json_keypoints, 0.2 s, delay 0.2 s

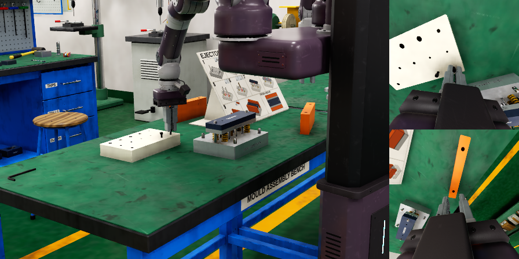R 329 -453 179, 1 0 -100, -63 -78 -1, 26. L 536 -15 61, 0 0 -100, -35 -94 0, 9. Base. Camera -757 1122 487, 70 -67 -25, -70 -72 -2
{"right": {"points": [328.7, -453.2, 298.8, 343.8, -435.1, 178.9, 315.0, -470.7, 178.6]}, "left": {"points": [536.2, -14.7, 180.8, 531.2, -28.1, 60.7, 541.3, -1.1, 60.8]}, "base": [0.0, 0.0, 0.000]}

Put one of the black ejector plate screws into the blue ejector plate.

{"right": {"points": [328.8, -453.2, 298.8, 343.9, -435.0, 178.9, 315.1, -470.6, 178.7]}, "left": {"points": [533.0, -17.8, 207.1, 529.9, -27.3, 87.1, 536.3, -8.0, 87.1]}}
